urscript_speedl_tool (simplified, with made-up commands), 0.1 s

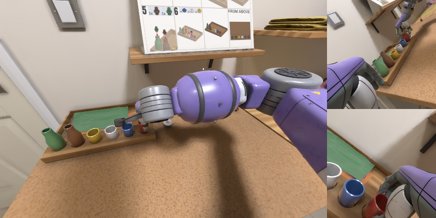R -78 310 331, -8 98 17, -32 -19 93, 36, tips 14 20 124, 24 71 125, 7 72 125, -10 43 55. L -456 280 71, 16 94 30, -44 34 -83, 51, tips 15 -14 124, 21 -80 125, 4 -80 125, -13 -81 122. Base. Head -17 36. Camera 377, 0 59 81, 100 0 0

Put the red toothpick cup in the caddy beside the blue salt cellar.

right: speedl(in_tool([0.000, -0.005, 0.028, 0.00, 0.00, 0.00]), a=5)
right: rq_move(198)
right: set_thumb([0.000, 0.000, 0.000])
right: set_index([0.000, 0.000, 0.000])
right: set_middle([0.000, 0.000, 0.000])
right: set_ring([0.000, 0.000, 0.000])
left: speedl(in_tool([0.000, 0.000, 0.000, 0.00, 0.00, 0.00]), a=5)
left: rq_move(119)
left: set_thumb([0.000, 0.000, 0.000])
left: set_index([0.000, 0.000, 0.000])
left: set_middle([0.000, 0.000, 0.000])
left: set_ring([0.000, 0.000, 0.000])
set_base([0.000, 0.000, 0.00])
set_head([0.00, 0.00])
